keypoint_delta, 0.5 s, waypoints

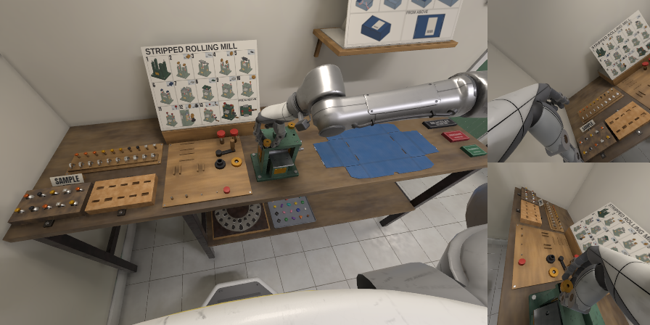R 77 428 424, 2 100 -1, -85 2 53, 21, tips 16 32 134, 26 70 136, 6 68 135, -12 46 60. L -569 156 219, 0 100 0, 16 0 -99, 104, tips 9 10 133, 25 -112 135, 6 -113 135, -11 -113 131. Base. Head -9 51. Camera 602, 0 78 62, 100 0 0

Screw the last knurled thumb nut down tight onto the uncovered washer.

R500499501506500541491499463t499498501i500503500m501503500r501497507 L499500500500501499500501499 B500500500
